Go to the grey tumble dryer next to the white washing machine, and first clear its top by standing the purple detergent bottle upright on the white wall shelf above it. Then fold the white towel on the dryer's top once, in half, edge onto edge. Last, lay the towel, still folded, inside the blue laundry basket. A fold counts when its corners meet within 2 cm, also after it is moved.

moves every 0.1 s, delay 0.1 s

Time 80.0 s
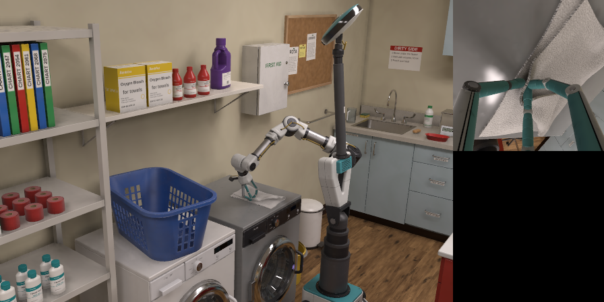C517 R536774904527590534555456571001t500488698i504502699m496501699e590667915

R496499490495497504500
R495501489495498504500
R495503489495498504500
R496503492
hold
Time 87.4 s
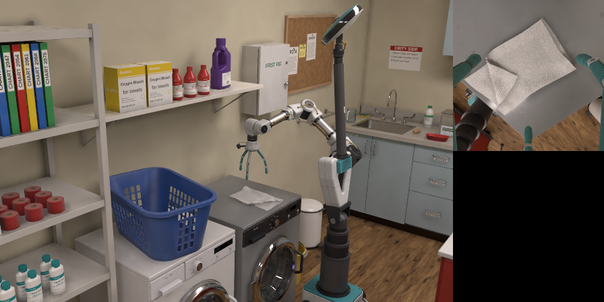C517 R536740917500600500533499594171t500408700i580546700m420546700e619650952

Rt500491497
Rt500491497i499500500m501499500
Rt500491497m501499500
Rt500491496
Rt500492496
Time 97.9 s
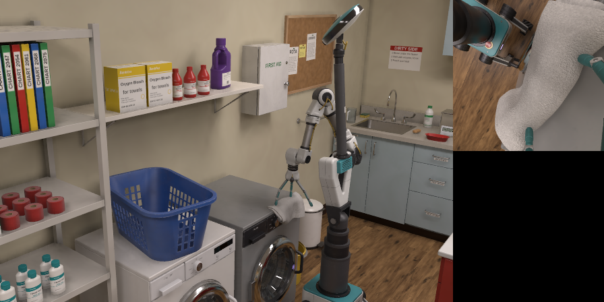C517 R593777896499600501423498564175t500362677i581548698m420548698e632621899

R496502503
R490502508e491507526
R484502512e489509537
R480503515e489511543
R478503516e489512544
R479503517e489513543
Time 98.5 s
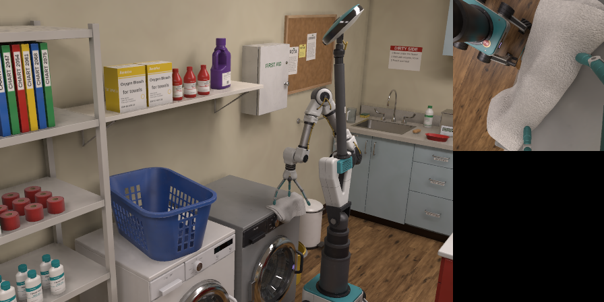C517 R589777899499600501423499563175t500362677i580544699m420544699e630622907

R480503515e490512537
R483503513
R489503509
hold
hold
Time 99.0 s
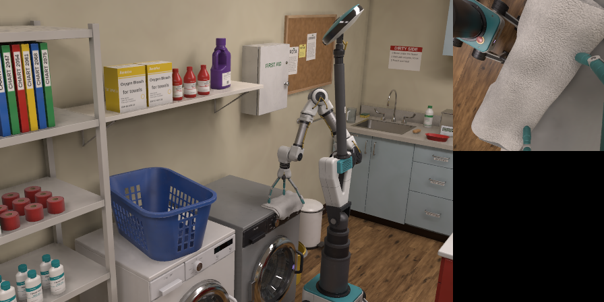C517 R582777905499600501423499564175t500362677i580543699m419543699e628626919

hold
hold
hold
hold
hold
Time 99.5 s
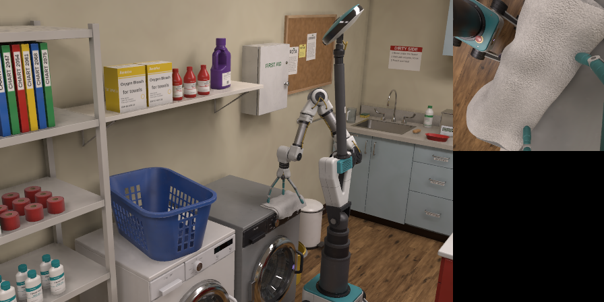C517 R582777906499600501423499563175t500362677i580543699m419543699e628626919

hold
hold
hold
hold
hold
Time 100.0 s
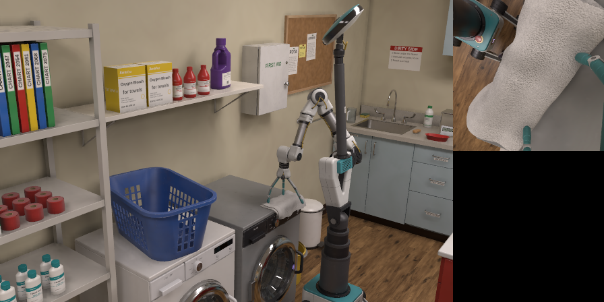C517 R582777906499600501423499564175t500362677i580543699m419543699e628626919

hold
hold
hold
hold
hold
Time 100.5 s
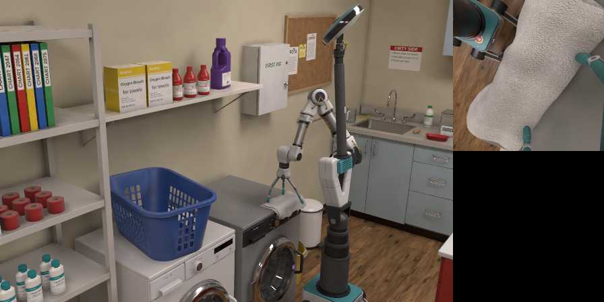C517 R582777906499600501423499563175t500362677i580543699m419543699e628626919

hold
hold
hold
R492503505
R483503512
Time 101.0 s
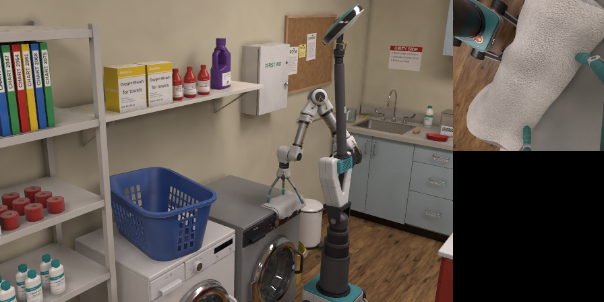C517 R582777906499600501423499563175t500362677i580543699m419543699e628626919

R476503518
R472503521e490519537
R471502522e491522542
R470503523
R470503524
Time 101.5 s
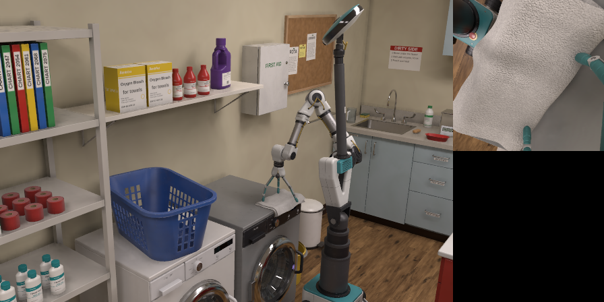C517 R574777912499600501423499563175t500362677i580543699m419543699e626630928

R470503524
R471503524
R471503524e491525531
R471503524e492528534
R471503523e492528532
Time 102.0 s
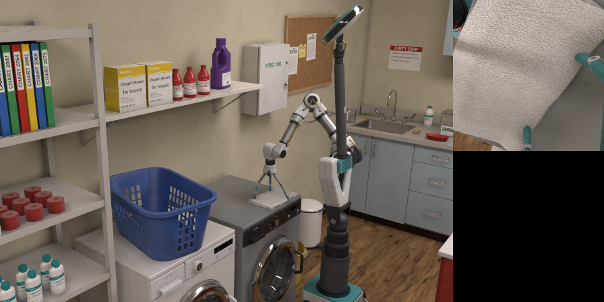C517 R562777922499600501423499563175t500362677i580544699m420543699e623638939

R473503522
R477503518e493524523
R484503512e495519518
hold
hold
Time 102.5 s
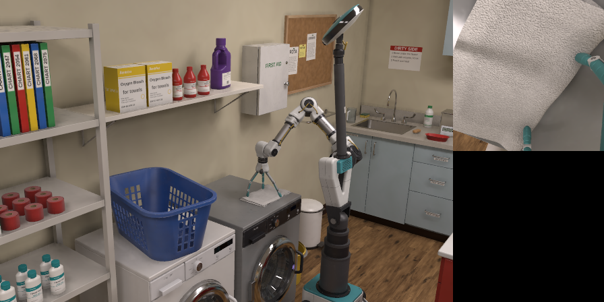C517 R552777930499600501423499563175t500362677i580544699m419543699e621646949

hold
hold
R506503507e506509517
R513502515e514512528
R519503523e522516538
